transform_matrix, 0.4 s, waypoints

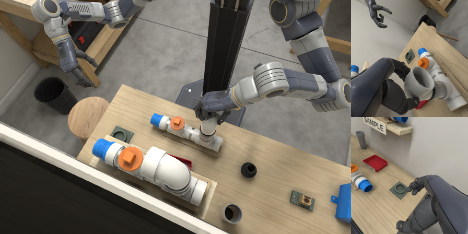R 423 -358 231, -14 40 -91, 94 34 0, 68, tips 15 5 124, 24 88 125, 6 88 125, -10 40 66, -22 39 59. L 421 105 228, 34 1 -94, -1 100 1, 41, tips 15 -19 124, 24 -76 125, 6 -74 125, -10 -43 56, -22 -42 51. Base. Camera 711 156 884, -35 -22 -91, -41 91 -6
right matrix: -0.313 0.939 -0.142 0.423 0.851 0.344 0.398 -0.358 0.422 0.003 -0.906 0.231; gripper: 0.068; thumb: 0.015 0.005 0.124; index: 0.024 0.088 0.125; middle: 0.006 0.088 0.125; ring: -0.010 0.040 0.066; little: -0.022 0.039 0.059
left matrix: -0.942 -0.009 0.335 0.421 -0.004 1.000 0.013 0.105 -0.335 0.011 -0.942 0.228; gripper: 0.041; thumb: 0.015 -0.019 0.124; index: 0.024 -0.076 0.125; middle: 0.006 -0.074 0.125; ring: -0.010 -0.043 0.056; little: -0.022 -0.042 0.051
base: 0.000 0.000 0.000

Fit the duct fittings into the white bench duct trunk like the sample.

right matrix: -0.313 0.939 -0.142 0.422 0.851 0.344 0.398 -0.358 0.422 0.003 -0.907 0.231; gripper: 0.069; thumb: 0.014 0.005 0.124; middle: 0.006 0.089 0.125; little: -0.021 0.039 0.059
left matrix: -0.935 -0.026 0.355 0.420 -0.024 1.000 0.009 0.104 -0.355 0.000 -0.935 0.222; gripper: 0.026; thumb: 0.020 -0.058 0.110; index: 0.022 -0.053 0.119; middle: 0.005 -0.057 0.119; ring: -0.011 -0.043 0.056; little: -0.021 -0.042 0.050
